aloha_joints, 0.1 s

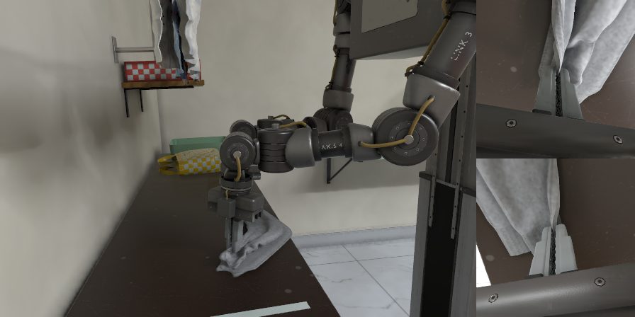R joints 7 0 -18 88 22 -91 -106, 466 -183 833, 9 0 -100, 97 21 8, 3. L joints 19 -7 -23 71 14 -86 -120, 523 89 832, 9 0 -100, -76 65 -7, 3. Torso joints 928. Base. Camera 605 752 1162, -15 -97 -20, -99 16 -4
[0.324, -0.129, -0.406, 1.231, 0.245, -1.495, -2.097, 0.03, 0.128, -0.006, -0.315, 1.540, 0.383, -1.582, -1.849, 0.03, 0.928, 0.000, 0.000, 0.000]

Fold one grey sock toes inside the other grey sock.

[0.311, -0.122, -0.401, 1.256, 0.238, -1.522, -2.106, 0.03, 0.122, 0.001, -0.328, 1.556, 0.387, -1.609, -1.839, 0.04, 0.928, 0.000, 0.000, 0.000]
